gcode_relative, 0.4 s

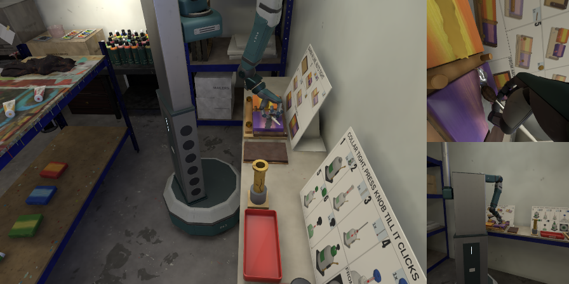R 229 -356 65, -26 -46 -85, 89 -45 -3, 1, tips 19 35 106, 19 56 108, 7 45 63. Base. Camera -360 -1125 735, 29 72 -64, 91 -42 -6

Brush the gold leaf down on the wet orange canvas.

G91 G1 X9.5 Y9.7 Z14.8 A0.0 B-0.1 C2.1 S0.0
